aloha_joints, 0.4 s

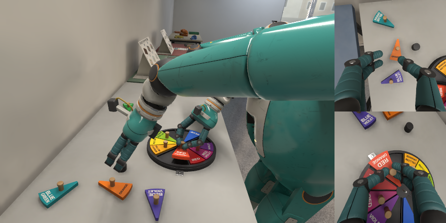R joints 78 25 -88 122 -151 82 -27, 358 77 69, 53 29 -79, 75 -60 28, 5, tips 0 -10 145, 12 11 146, -12 13 146. L joints 85 80 -87 114 -109 52 -38, 510 279 141, 45 -9 -89, -18 -98 1, 32, tips 0 25 146, 12 -24 147, -12 -24 147. Torso joints 487. Base. Camera 377 701 460, 6 -91 -41, -99 -9 5
[1.483, 1.390, -1.526, 1.983, -1.906, 0.911, -0.669, 0.25, 0.000, 0.025, 0.146, 0.012, -0.024, 0.147, -0.012, -0.024, 0.147, 1.361, 0.434, -1.530, 2.130, -2.627, 1.440, -0.474, 0.04, 0.000, -0.010, 0.145, 0.012, 0.011, 0.146, -0.012, 0.013, 0.146, 0.487, 0.000, 0.000, 0.000]

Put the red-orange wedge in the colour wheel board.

[1.482, 1.390, -1.526, 1.983, -1.907, 0.911, -0.669, 0.25, 0.000, 0.026, 0.145, 0.012, -0.023, 0.147, -0.012, -0.024, 0.147, 1.353, 0.450, -1.529, 2.127, -2.623, 1.403, -0.489, 0.00, 0.000, -0.007, 0.144, 0.012, 0.010, 0.146, -0.012, 0.009, 0.145, 0.487, 0.000, 0.000, 0.000]
